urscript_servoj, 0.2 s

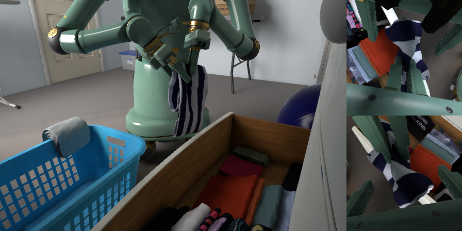R joints 54 40 -55 127 73 -75 -13, 484 -45 546, 15 62 -77, 97 6 24, 110. L joints 55 10 -56 126 79 -142 36, 476 -6 572, 24 -23 -94, -97 -6 -23, 10. Torso joints 18. Camera 1236 -246 741, -90 21 -39, 23 97 -1
servoj([0.9399, 0.7033, -0.9562, 2.2113, 1.2673, -1.3051, -0.2319]) # right
rq_move(0) # right
servoj([0.9556, 0.1741, -0.9765, 2.1920, 1.3711, -2.4766, 0.6321]) # left
rq_move(232) # left
set_torso([0.018])

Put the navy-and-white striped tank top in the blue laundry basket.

servoj([0.9403, 0.7066, -0.9549, 2.2123, 1.2709, -1.3041, -0.2334]) # right
rq_move(93) # right
servoj([0.9563, 0.1742, -0.9768, 2.1925, 1.3721, -2.4770, 0.6306]) # left
rq_move(241) # left
